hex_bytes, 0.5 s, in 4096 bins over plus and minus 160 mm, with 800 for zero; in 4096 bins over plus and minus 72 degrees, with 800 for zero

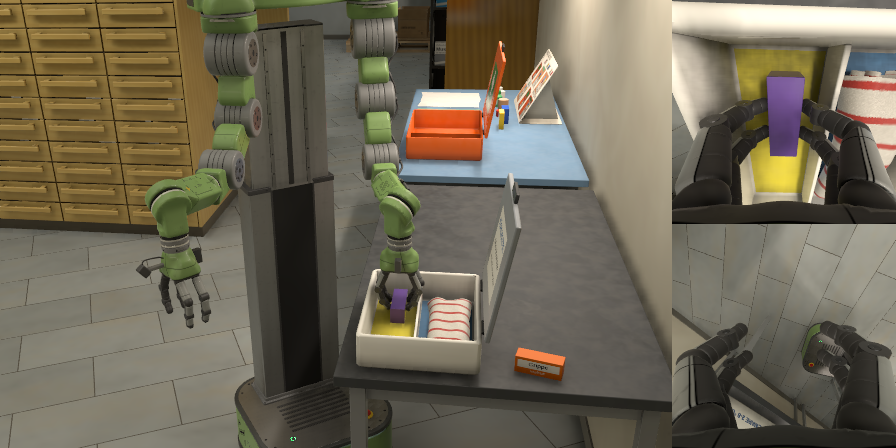R -348 799 1376, 5 100 -7, -62 9 78, 80, tips 18 -48 146, 18 48 146, -18 48 146, -18 -48 146. L 129 895 1566, 0 100 0, 99 0 -16, 31, tips 18 24 146, 18 -23 146, -18 -23 146, -18 24 146. Base. Camera 939, -1 40 92, 100 3 0

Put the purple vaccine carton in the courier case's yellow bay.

8008008008008008005DA8008008008008008008008008008008008007FD80180C800800800B5180084780A8007AF8108007A381280086680F800800800
